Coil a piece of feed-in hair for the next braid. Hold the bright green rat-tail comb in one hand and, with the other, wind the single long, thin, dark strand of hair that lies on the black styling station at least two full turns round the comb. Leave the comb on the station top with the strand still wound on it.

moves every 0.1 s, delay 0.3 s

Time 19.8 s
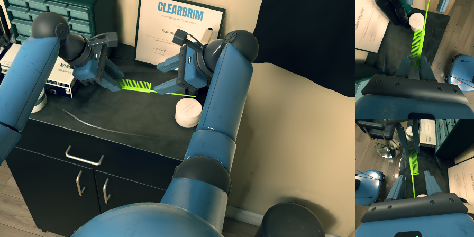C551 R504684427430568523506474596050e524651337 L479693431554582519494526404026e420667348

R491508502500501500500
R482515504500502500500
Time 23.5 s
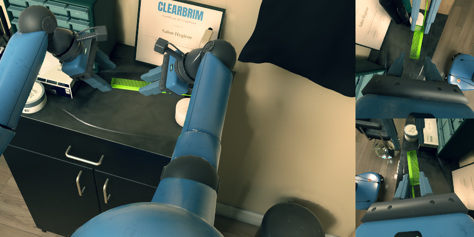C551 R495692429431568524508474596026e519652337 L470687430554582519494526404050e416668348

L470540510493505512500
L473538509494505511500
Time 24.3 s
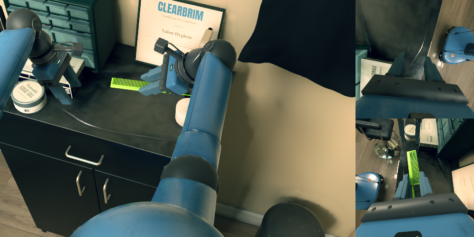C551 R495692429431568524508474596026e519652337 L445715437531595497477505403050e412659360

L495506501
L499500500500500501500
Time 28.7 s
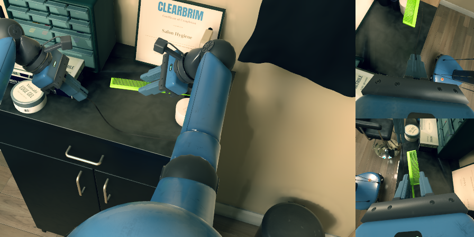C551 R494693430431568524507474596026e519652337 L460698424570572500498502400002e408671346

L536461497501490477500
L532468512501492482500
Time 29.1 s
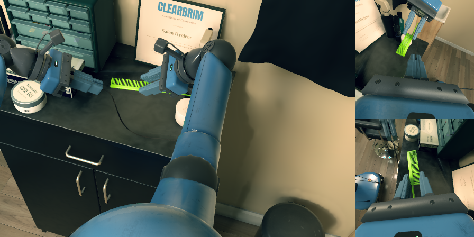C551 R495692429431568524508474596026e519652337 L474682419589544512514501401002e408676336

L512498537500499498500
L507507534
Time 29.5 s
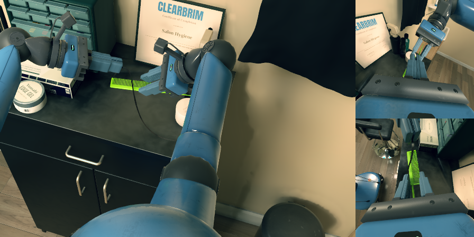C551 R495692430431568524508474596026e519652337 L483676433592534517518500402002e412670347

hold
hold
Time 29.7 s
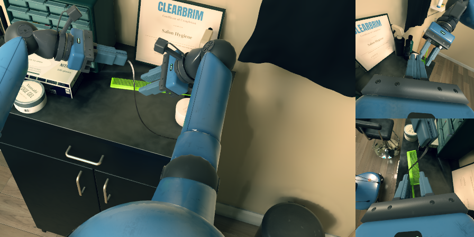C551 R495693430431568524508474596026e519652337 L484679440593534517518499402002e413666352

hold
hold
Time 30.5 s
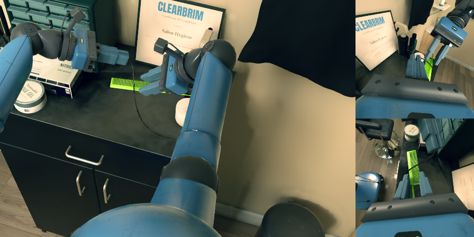C551 R495692429431568524508474596026e519652337 L484686444593534517518500402002e413662356

L495532475
L495522464
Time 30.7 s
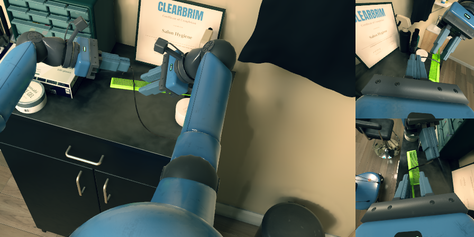C551 R495693430431568524508474596026e519652337 L484695445593534517518499402002e413661358

L496509459
L496496458
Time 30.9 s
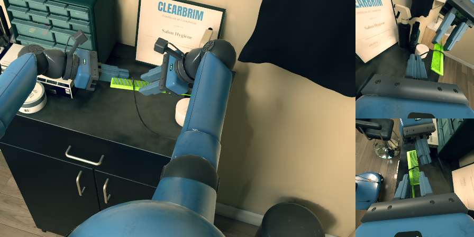C551 R495693430431568523508474596026e519652337 L483703440593534517518499402002e413665353

L497485461
L500474471
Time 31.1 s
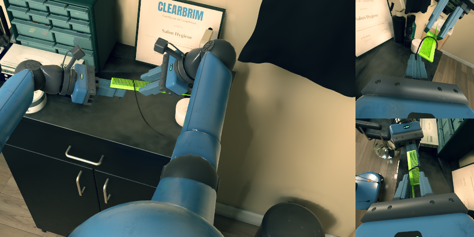C551 R495692430431568524507474596026e519652337 L482705431592534517519500402002e411672344

L503466482
L505463495
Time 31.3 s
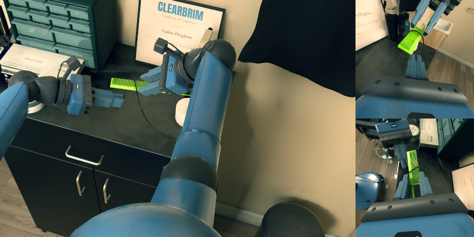C551 R495692429431568524507474596026e519652337 L481702422592534518519500402002e409677334

L506464505
L507467516
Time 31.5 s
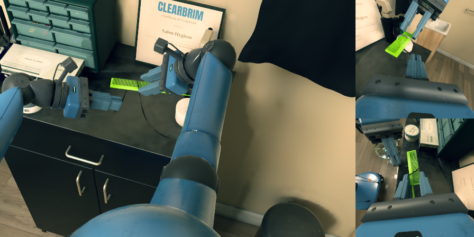C551 R495692429431568524508474596026e519652337 L481695418592534518519500402002e409679330

L507473523
L506482528
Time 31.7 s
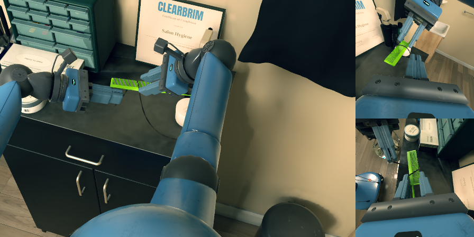C551 R495692429431568524508474596026e519652337 L483687419592534517519500402002e409678332

L504490532
L503499534
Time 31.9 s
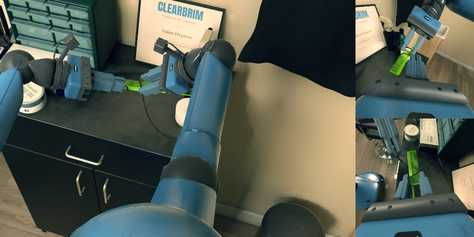C551 R495692429431568524508474596026e519652337 L484681424592534517518500402002e411675337

L502509532
L500519528
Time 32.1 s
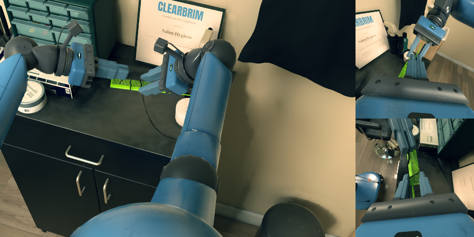C551 R495692429431568524508474596026e519652337 L485679431593534517518500402002e412671344

L498527523
L495534514
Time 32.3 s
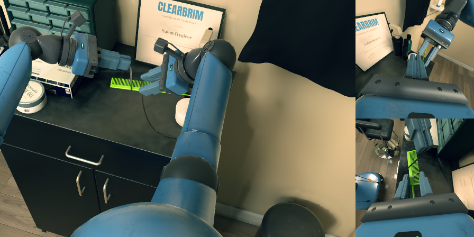C551 R495692430431568524508474596026e519652337 L486680438593534517518499402002e413667351

L494537504
L493537491
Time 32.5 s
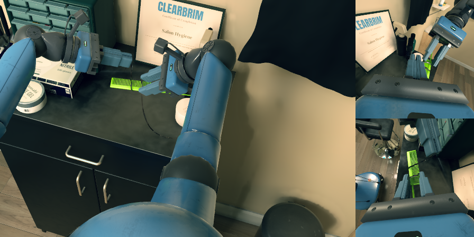C551 R495692430431568524508474596026e519652337 L486686443593534517518499402002e414663356

L493533479
L494524467
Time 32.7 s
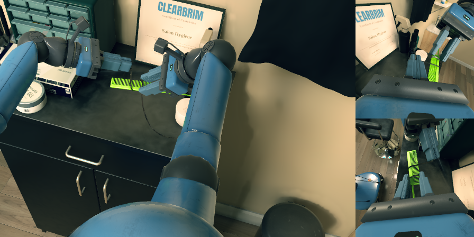C551 R495693430431568524508474596026e519652337 L484695445593534517518499402002e414661358

L495512460
L497498458
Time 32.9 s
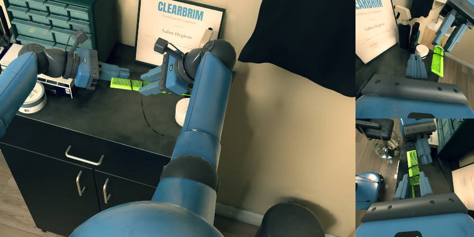C551 R495693430431568524508474596026e519652337 L483702441593534517518499402002e413664354

L498487460
L499475468
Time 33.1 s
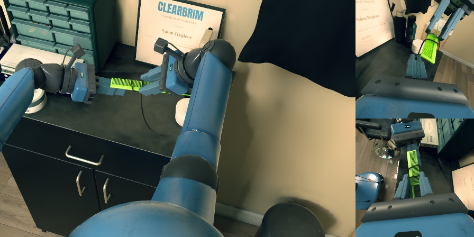C551 R495693430431568523507474596026e519652337 L482705432592534517519500402002e411671345

L501467479
L504463493
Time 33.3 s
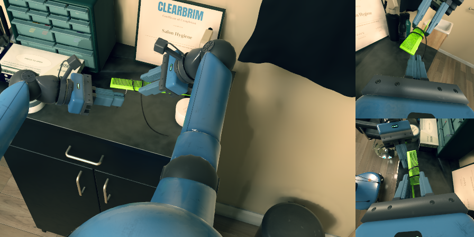C551 R495692429431568524507474596026e519652337 L481703423592534518519500402002e409677335

L507463504
L507467514
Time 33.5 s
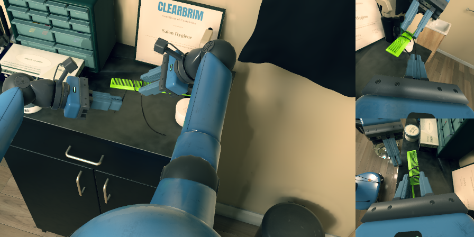C551 R495692429431568524507474596026e519652337 L481696418592534518519500402002e409679330

L507472521
L506480528
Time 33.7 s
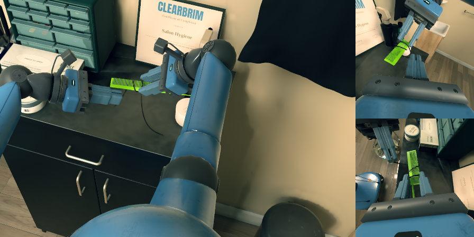C551 R495692429431568524508474596026e519652337 L483687418592534517519500402002e409678331

L505488532
L503498533
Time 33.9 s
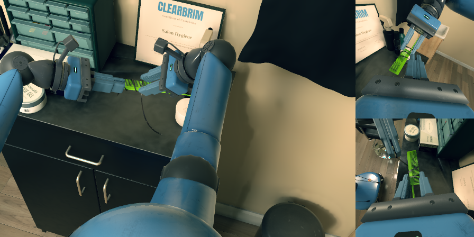C551 R495692430431568524508474596026e519652337 L484681423592534517518500402002e411676337

L502507533
L500517529
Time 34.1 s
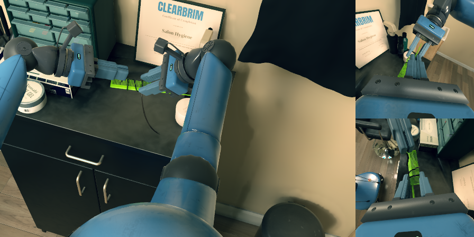C551 R495692429431568524508474596026e519652337 L485679430593534517518500402002e412672344

L498525523
L496533515
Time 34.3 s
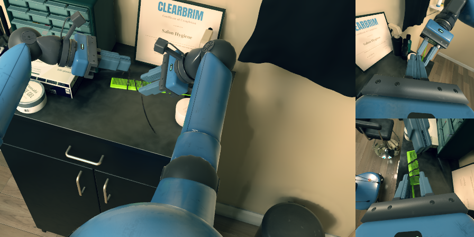C551 R495692430431568524508474596026e519652337 L486680438593534517518499402002e413667350

L494537507
L493537493
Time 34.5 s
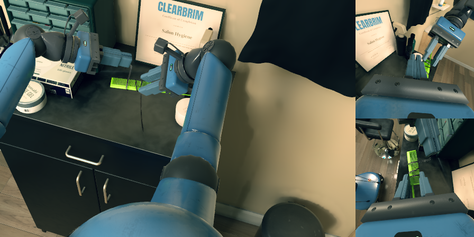C551 R495692430431568524508474596026e519652337 L486686443593534517518499402002e414663355

L493534481
L494526468
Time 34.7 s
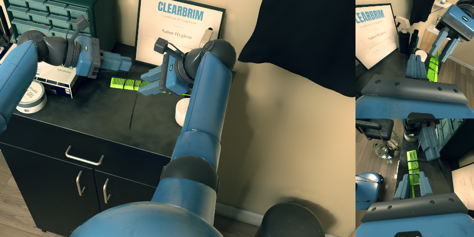C551 R495693430431568524508474596026e519652337 L484694445593534517518499402002e414661358

L495515464
L498507475
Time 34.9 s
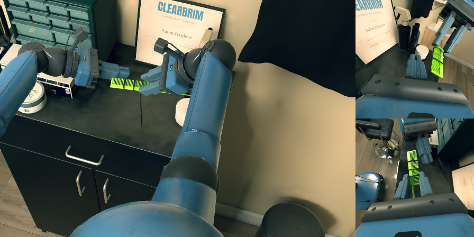C551 R495693430431568524508474596026e519652337 L483702441593534517518499402002e413664355

L500501491
hold
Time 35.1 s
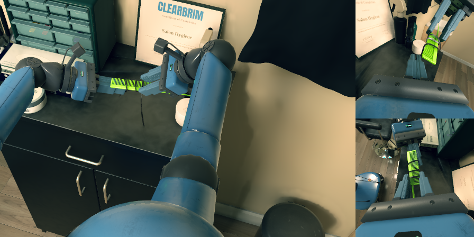C551 R495693430431568523507474596026e519652337 L482706433592534517519500402002e411670346

hold
hold
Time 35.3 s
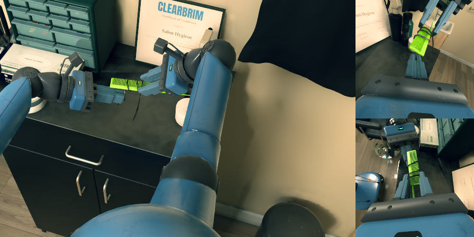C551 R495692429431568524507474596026e519652337 L482706431592534517519500402002e411672344

hold
hold
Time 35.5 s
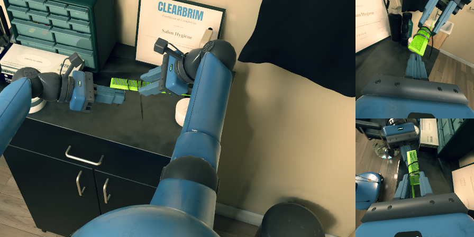C551 R495692429431568524508474596026e519652337 L482706431592534517518500402002e411672344

hold
hold
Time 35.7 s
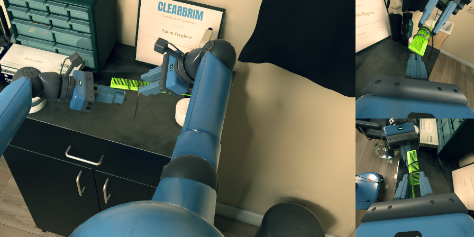C551 R495693430431568524508474596026e519652337 L482706431592534517518500402002e411672344

hold
hold
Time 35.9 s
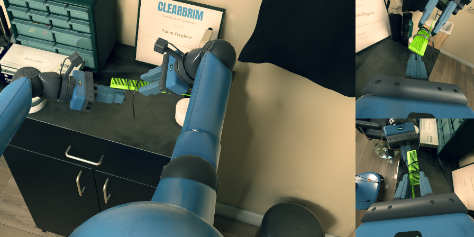C551 R495692429431568524508474596026e519652337 L482706431592534517518500402002e411672344

hold
hold
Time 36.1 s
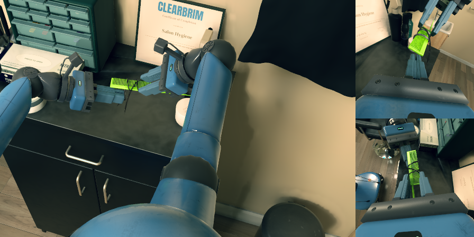C551 R495692429431568524508474596026e519652337 L482706431592534517518500402002e411672344

hold
hold
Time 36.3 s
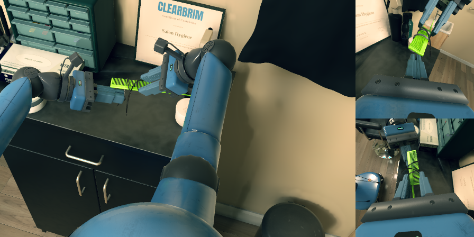C551 R495693430431568524508474596026e519652337 L482706431592534517518500402002e411672344

hold
hold
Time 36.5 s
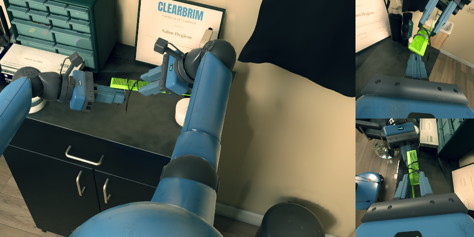C551 R495692430431568524508474596026e519652337 L482706431592534517518500402002e411672344

hold
L500497485500495502500
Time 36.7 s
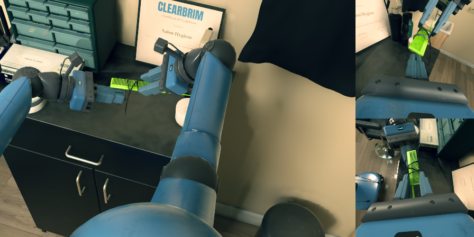C551 R495692429431568524508474596026e519652337 L482706431592534517518500402002e411672344

L500492472499490505500
L501486470498484509500
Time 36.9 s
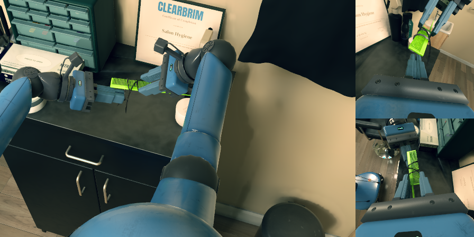C551 R495692429431568524508474596026e519652337 L482706431592534517518500402002e411672344

R499499498 L503482478497481510500
R499505499500501500500 L501493488498487506500
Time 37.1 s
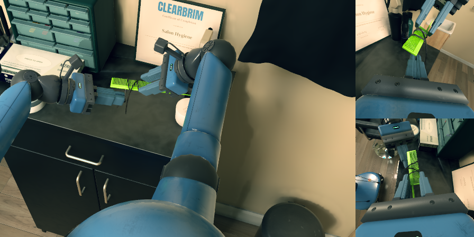C551 R495693430431568523507475596026e519652337 L482705425590538524526500403002e410677334

R498513501499502501500 L498507498499496503500
R496517503499503501500 L495515503498501502500
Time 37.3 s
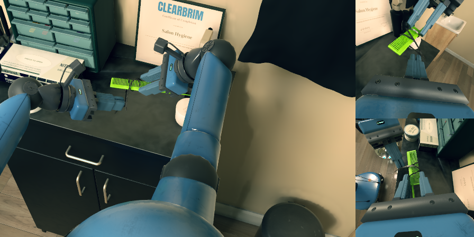C551 R494692429431568524507474596026e519652337 L482701420582545535539500408002e410681324

R493517503498504500500 L492516505498502502500
R490517501497506501500 L489514504499502503500
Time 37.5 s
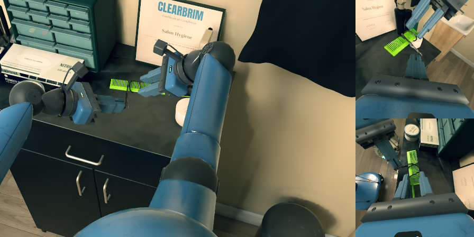C551 R494695429431568524509475596026e519652337 L482702419579548538543501410002e409682322

R488516500497509501500 L485512503498502504500
R485516499496511501500 L482511503498503505500
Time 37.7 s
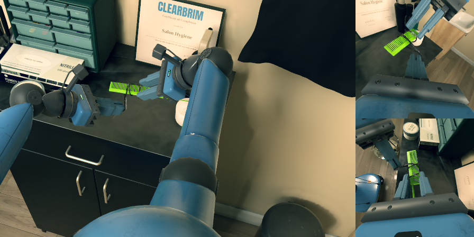C551 R493699430431568525512476596026e518653337 L480706420579550536542500409002e409681323

R483516500495512502500 L480511505498504506500
R482517502495513502500 L479512507497504507500
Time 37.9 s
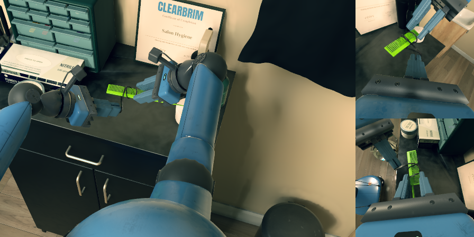C551 R490703430432568528518479596026e516655335 L477708421578552534540500408002e409681324

R482519502495513502500 L479513508497503508500
R483520502496512502500 L480514507497503508500
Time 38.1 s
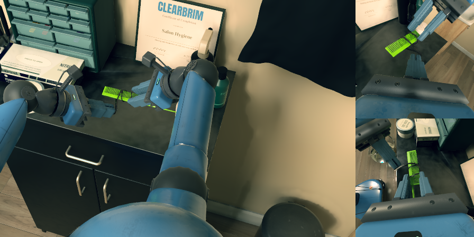C551 R486706430434568531527483595026e514657333 L473711422577556531538500407002e408680327

R483520501496512502500 L480514507497504507500
R484521501495512502500 L482516506498504506500
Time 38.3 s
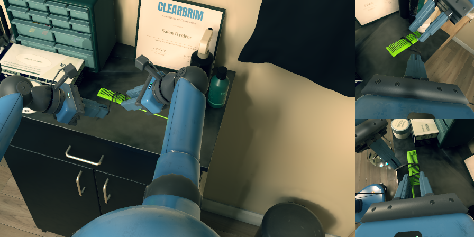C551 R482711431436569535537487592026e511659331 L468714424574561528535500406002e408679329

R485523501495511502500 L483517505498503506500
R487522501496510501500 L485518505498502506500
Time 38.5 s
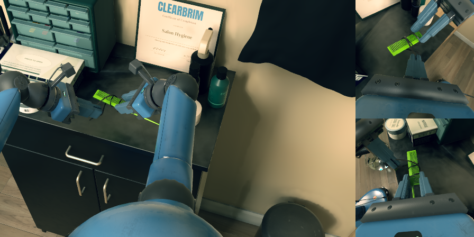C551 R479715431439569538545491589026e509661330 L464717426571566524532500405002e407678333

R489521500497508501500 L487517505499502505500
R491518500498506501500 L490516503499502504500
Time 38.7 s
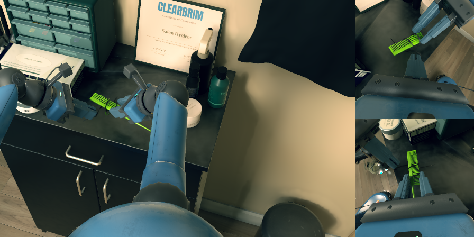C551 R475720431441570541553495585026e507661330 L460721427569569521530500405002e407677335

R494514501499505500500 L493513503499501503500
R496512500499504500500 L496510502500501502500
